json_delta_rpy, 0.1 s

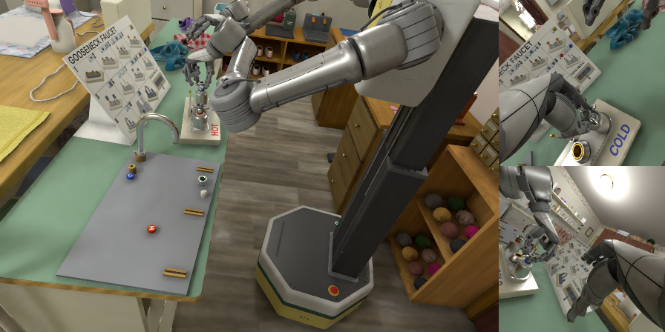R 698 -210 1031, 27 55 -79, 35 70 62, 104, tips 9 -10 133, 25 112 135, 6 113 135, -11 113 131. L 638 -30 960, 0 0 -100, -99 14 0, 28, tips 15 -26 134, 26 -62 136, 7 -78 135, -11 -47 60. Base. Camera 266 935 1479, 11 -75 -66, -96 -25 12

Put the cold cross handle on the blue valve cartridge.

{"left": {"position": {"x": -0.3, "y": 0.1, "z": 0.9}, "grip": 0.29}}
